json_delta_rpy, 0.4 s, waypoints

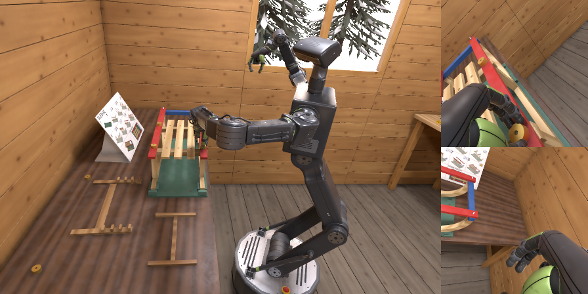R 360 -403 479, 0 0 -100, 98 -18 0, 34, tips 15 22 125, 24 71 126, 6 72 126, -10 40 66, -22 39 60. L 459 139 220, 1 0 -100, -26 96 0, 19, tips 15 -30 124, 24 -63 125, 6 -65 126, -10 -43 56, -22 -42 51. Base. Camera 65 1186 831, 25 -84 -48, -94 -32 7

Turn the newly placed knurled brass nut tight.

{"right": {"position": {"x": 0.2, "y": 0.0, "z": 0.0}, "rotation": {"roll": 0.0, "pitch": 0.3, "yaw": -0.2}, "thumb": {"thumb_x": -0.1, "thumb_y": -0.3, "thumb_z": 0.0}, "index": {"index_x": 0.0, "index_y": 0.4, "index_z": 0.0}, "middle": {"middle_x": 0.0, "middle_y": -0.4, "middle_z": 0.1}, "ring": {"ring_x": 0.0, "ring_y": -0.1, "ring_z": 0.0}, "little": {"little_x": 0.5, "little_y": 0.0, "little_z": -0.5}}, "left": {"position": {"x": 0.4, "y": 1.8, "z": -0.5}, "rotation": {"roll": 0.3, "pitch": 0.0, "yaw": -47.1}, "grip": 0.04, "thumb": {"thumb_x": 0.1, "thumb_y": -11.1, "thumb_z": -3.0}, "index": {"index_x": -1.0, "index_y": 3.9, "index_z": -1.0}, "middle": {"middle_x": 0.0, "middle_y": 8.0, "middle_z": -3.1}, "ring": {"ring_x": -0.1, "ring_y": -0.2, "ring_z": -0.2}, "little": {"little_x": 0.4, "little_y": 0.0, "little_z": 0.1}}, "base": {"forward": -0.1, "left": -0.1, "turn_left": 0.0}}
